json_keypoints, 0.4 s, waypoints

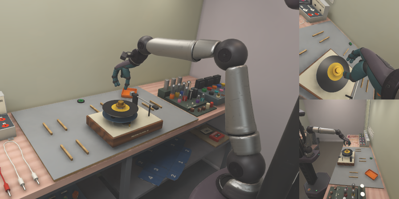R 667 63 256, 0 0 -100, 98 18 0, 38, tips 15 20 124, 24 73 125, 7 73 125, -10 40 66, -21 39 60. Base. Camera -126 645 637, 65 -64 -41, -66 -74 11
{"arm": {"points": [666.9, 63.1, 375.9, 638.2, 57.7, 256.0, 695.1, 67.8, 255.8], "thumb": [15.2, 20.4, 124.1], "index": [23.6, 73.3, 125.2], "middle": [6.5, 73.0, 124.9], "ring": [-9.8, 40.0, 65.9], "little": [-21.4, 39.3, 59.5]}, "base": [0.0, 0.0, 0.000]}

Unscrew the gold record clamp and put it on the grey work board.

{"arm": {"points": [667.1, 63.2, 339.0, 638.4, 57.7, 219.1, 695.1, 67.9, 218.9], "thumb": [15.4, 20.1, 124.1], "index": [23.6, 73.5, 125.2], "middle": [6.5, 73.2, 124.9], "ring": [-9.8, 40.1, 66.2], "little": [-21.1, 39.3, 59.7]}, "base": [0.0, 0.1, 0.000]}
